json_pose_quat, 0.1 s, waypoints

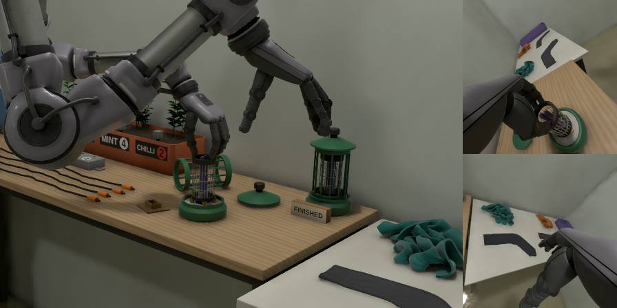R 452 -216 1139, 0 0 -100, 100 0 0, 96, tips 15 -12 123, 26 105 124, 5 106 125, -16 106 122, -40 102 103. L 378 318 959, 1 -1 -100, -82 58 -1, 33, tips 14 -23 124, 23 -73 125, 5 -69 124, -13 -69 122, -33 -70 110. Base. Camera 239 -1232 1362, 13 96 -25, 99 -12 4
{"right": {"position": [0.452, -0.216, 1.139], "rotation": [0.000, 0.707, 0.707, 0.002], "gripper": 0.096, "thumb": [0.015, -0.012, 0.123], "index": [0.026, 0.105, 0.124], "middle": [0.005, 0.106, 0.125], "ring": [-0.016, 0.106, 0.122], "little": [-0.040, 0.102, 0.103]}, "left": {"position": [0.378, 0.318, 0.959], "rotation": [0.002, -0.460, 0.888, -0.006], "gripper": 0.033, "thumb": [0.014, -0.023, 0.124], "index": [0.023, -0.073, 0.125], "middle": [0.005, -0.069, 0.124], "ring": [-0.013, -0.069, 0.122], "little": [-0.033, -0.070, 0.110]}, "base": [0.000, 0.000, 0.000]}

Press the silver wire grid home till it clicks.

{"right": {"position": [0.452, -0.217, 1.140], "rotation": [0.001, 0.707, 0.707, 0.001]}, "left": {"position": [0.378, 0.318, 0.965], "rotation": [-0.005, -0.460, 0.888, 0.004], "gripper": 0.042, "thumb": [0.015, -0.017, 0.124], "index": [0.023, -0.076, 0.125], "middle": [0.005, -0.075, 0.125], "ring": [-0.014, -0.076, 0.122], "little": [-0.034, -0.076, 0.110]}, "base": [0.000, 0.000, -0.001]}
